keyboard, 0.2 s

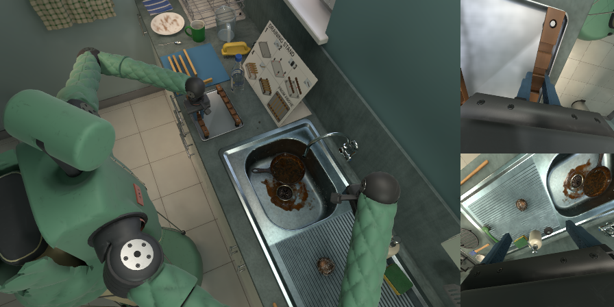R 367 920 299, 0 100 0, -16 0 99, 110. L -145 1221 884, -1 100 1, -91 0 -41, 21. Base. Camera 2140, 0 87 49, 100 0 0

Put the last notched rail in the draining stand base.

L> s1 z19
